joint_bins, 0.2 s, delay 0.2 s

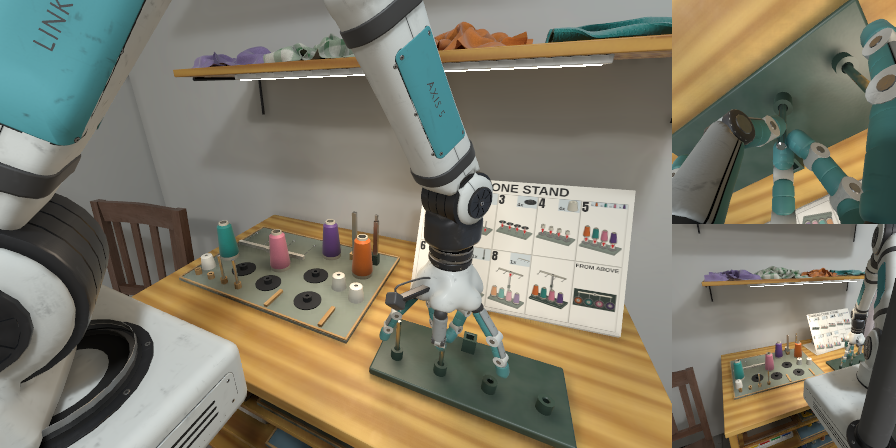R joints 36 27 120 -2 31 -34, 429 -271 97, 2 -4 -100, 100 0 2, 7, tips 0 -11 146, 89 -29 145, 6 8 147, -8 10 147, -89 -29 145. Torso joints 703. Base. Camera 11 -301 490, 80 43 -42, 46 -89 -3

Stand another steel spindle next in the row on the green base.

127 119 129 128 137 128 45 128 125 128 134 126 124 129 130 128 127 130 128 121 126 123 128 128 128 128
